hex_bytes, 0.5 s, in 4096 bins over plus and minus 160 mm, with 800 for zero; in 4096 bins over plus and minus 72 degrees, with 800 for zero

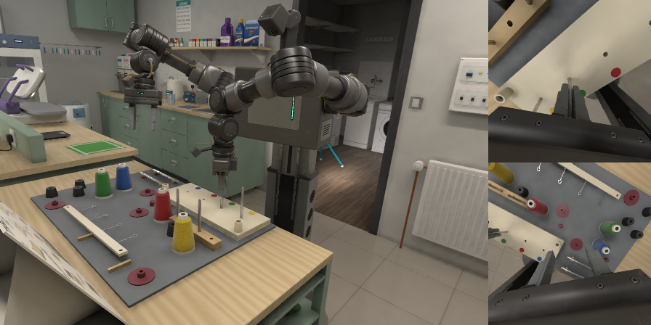R -327 210 1013, -1 98 -21, -100 0 5, 54. L -54 390 914, 0 100 0, 6 0 100, 7. Base. Camera 476, 1 30 95, 100 -4 0

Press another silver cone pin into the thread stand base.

80080080080080080081D8008028B6800800800FF7800800800
